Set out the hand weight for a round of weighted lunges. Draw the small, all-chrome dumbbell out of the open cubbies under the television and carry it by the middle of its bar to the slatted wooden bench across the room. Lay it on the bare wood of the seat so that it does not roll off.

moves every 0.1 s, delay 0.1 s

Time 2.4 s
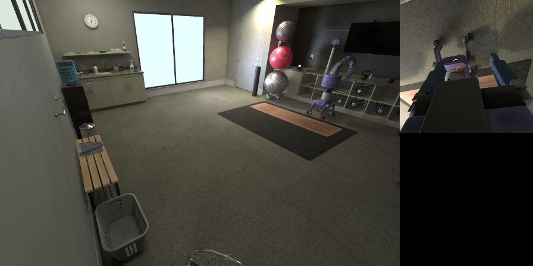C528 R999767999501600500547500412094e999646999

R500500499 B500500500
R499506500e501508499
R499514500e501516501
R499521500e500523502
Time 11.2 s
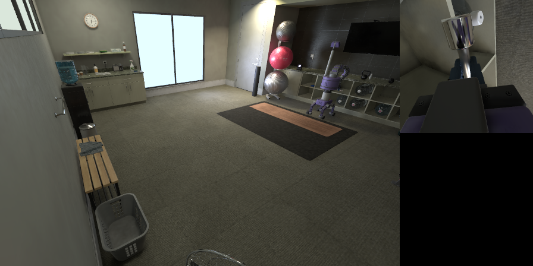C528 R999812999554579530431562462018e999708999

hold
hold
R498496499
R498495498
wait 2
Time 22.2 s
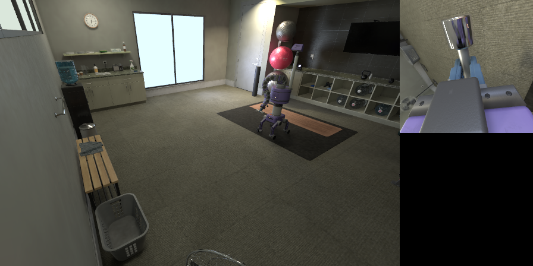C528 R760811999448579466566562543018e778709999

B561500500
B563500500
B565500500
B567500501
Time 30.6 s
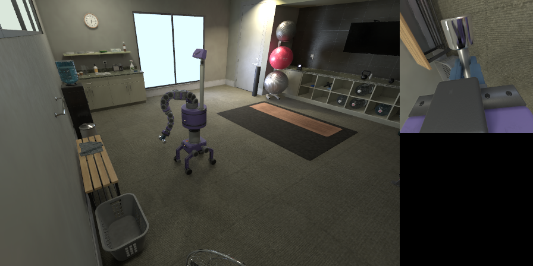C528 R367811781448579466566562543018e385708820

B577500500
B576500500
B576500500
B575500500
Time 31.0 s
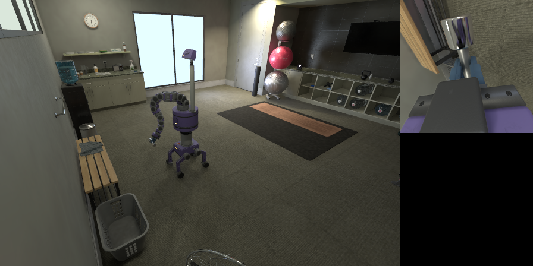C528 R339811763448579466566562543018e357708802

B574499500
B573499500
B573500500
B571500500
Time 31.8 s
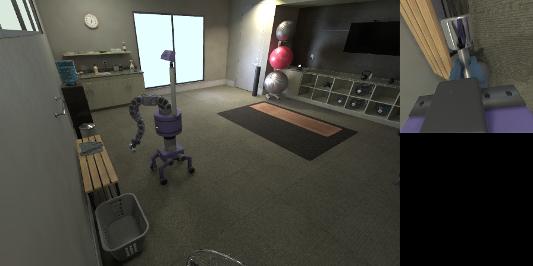C528 R286811730448579466566562543018e304708769

B562499500
B559499500
B556500501
B554500501
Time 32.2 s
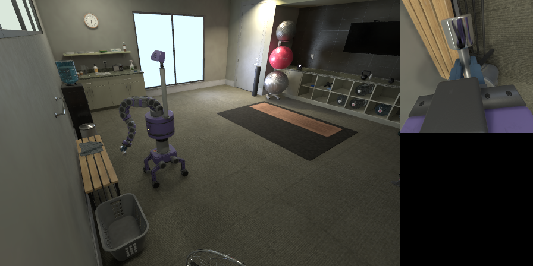C528 R264811716448579466566562543018e281708755

B551500500
B548500500
B545500500
B542500500
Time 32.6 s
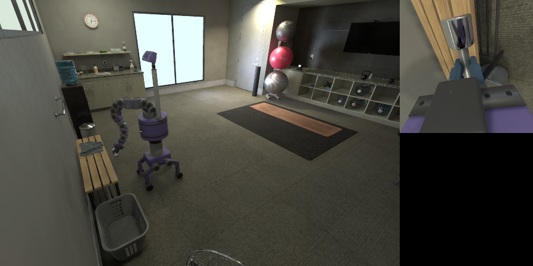C528 R246811705448579466566562543018e262708742

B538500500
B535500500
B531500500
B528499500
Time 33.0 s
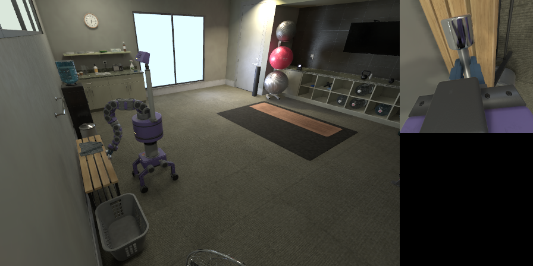C528 R232811696448579466566562543018e248708733

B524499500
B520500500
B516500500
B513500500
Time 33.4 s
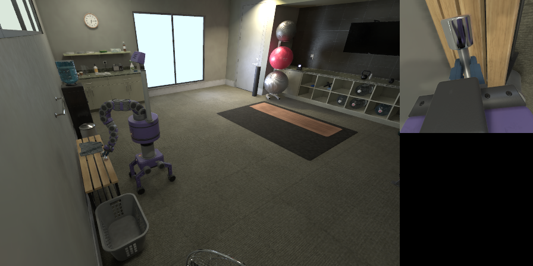C528 R223811691448579466566562543018e238708728

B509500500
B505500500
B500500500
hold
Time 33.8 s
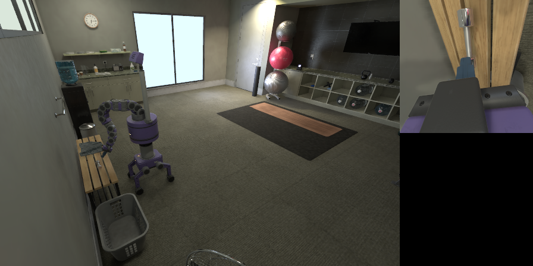C528 R221811689448578466566562543000e235708726

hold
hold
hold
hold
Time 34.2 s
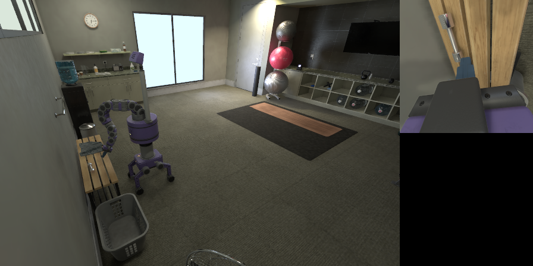C528 R221811689448578466566562543000e235708726

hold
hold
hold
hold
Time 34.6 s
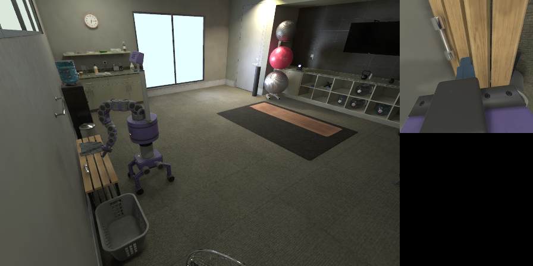C528 R221811689448578466566562543000e235708726

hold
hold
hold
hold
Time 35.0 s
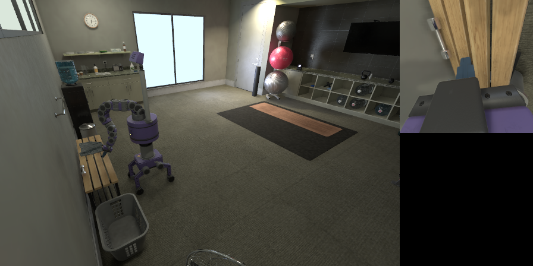C528 R221811689448578466566562543000e235708726

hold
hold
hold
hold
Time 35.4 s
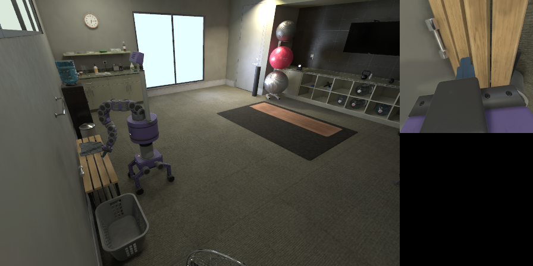C528 R221811689448578466566562543000e235708726

hold
hold
R496499498500500500533
R491500495
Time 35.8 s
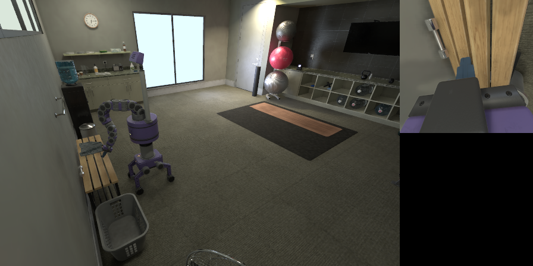C528 R221811689448578466566562543000e235708726

R484502490
R477503486
R469504483501500500500
R467505481502500499500
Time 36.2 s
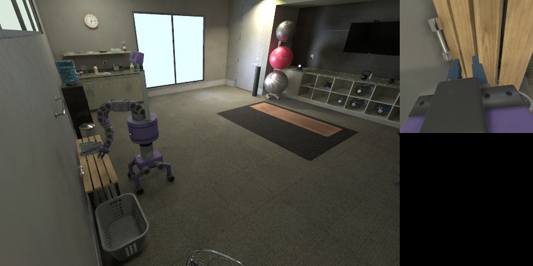C528 R213813684449579465566562543030e235707719

R465505479501501499500
R465506478501501499500
R466507478
R466508478
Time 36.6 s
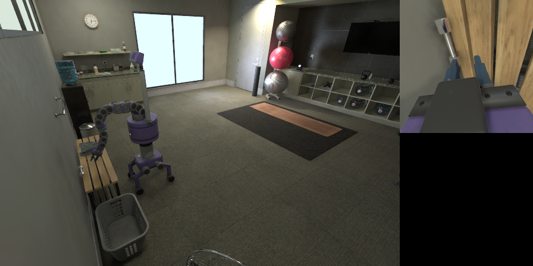C528 R197816675450580467567560544033e234707704

R466510478501500500500
R468513480501500499500
R471514481
R475517483
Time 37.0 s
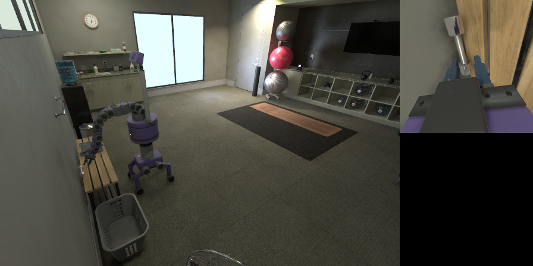C528 R182821665451581468568559544033e231713693

R480518487
R485518490
R490516493
R492512494
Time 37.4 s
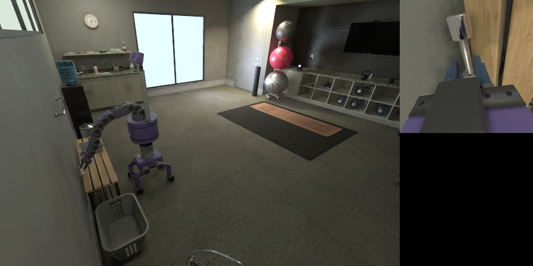C528 R174830659451581468568558544033e228724691

R496509499
R498504500
R498500500499501500500
hold
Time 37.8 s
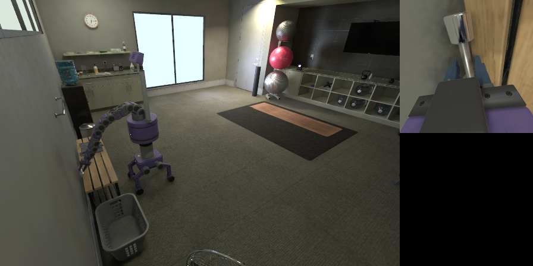C528 R172833658451581468568559544033e228730691

R501498501500500500500
R501498501
R500499500500499500494
R499502500500498500500
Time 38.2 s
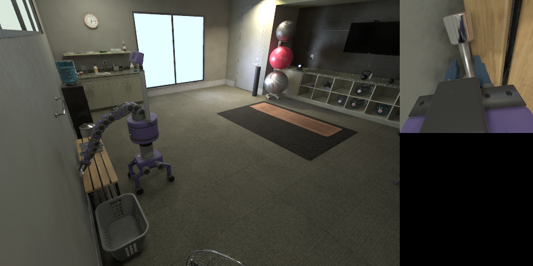C528 R172833658451581468568559544033e228730691

R499505499500496500489
R499505499
R499503500
hold
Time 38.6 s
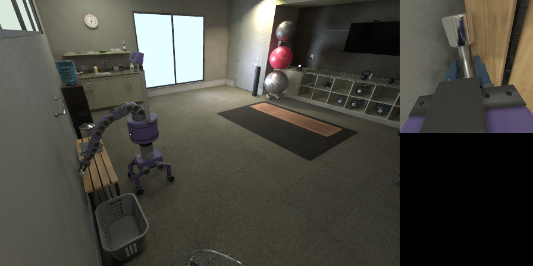C528 R171835658452581467566559547032e227732694

hold
R500498500500500500478
hold
hold
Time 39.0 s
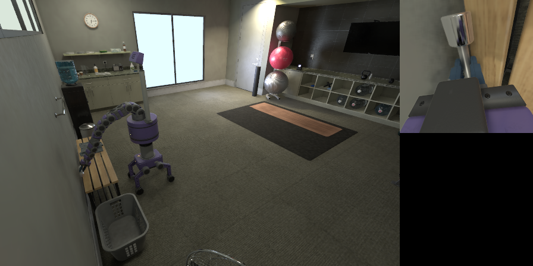C528 R171836657452581467566558547019e227733694

R500498501
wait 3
R501495501
R502492502
R505488504
R511485508
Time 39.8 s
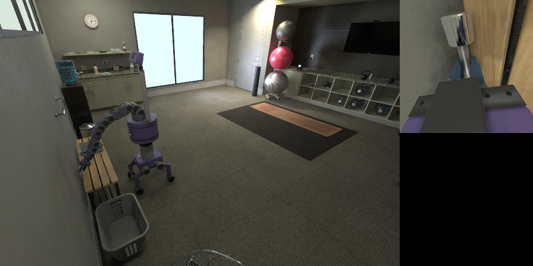C528 R171835658452581467567558547018e227732694

R520482513
R523483517501501500500
R527490519501502499500
R528494519
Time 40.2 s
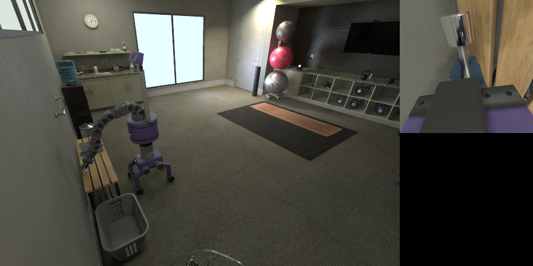C528 R179830663452582467567558547018e229723693

R528494519501501499500
R528497520
R527499519501501499500
R527501519
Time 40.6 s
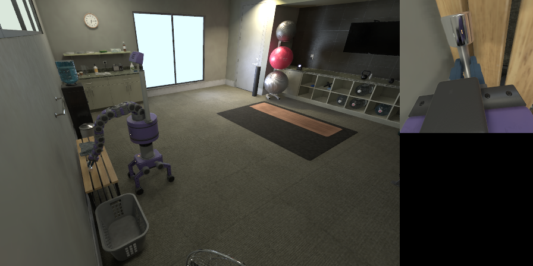C528 R191829671453583469569556546018e232719694

R523501515500501499500e512504502
R517503512e510505503
R509502507
R503501505
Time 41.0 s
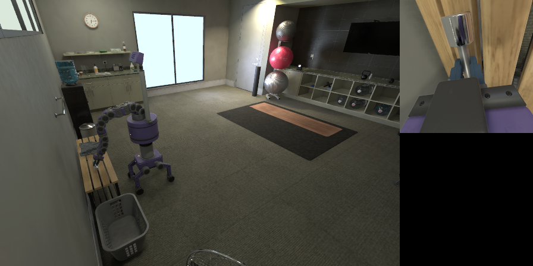C528 R201832677455584470571554545018e236720696

R500498503
hold
hold
hold
hold
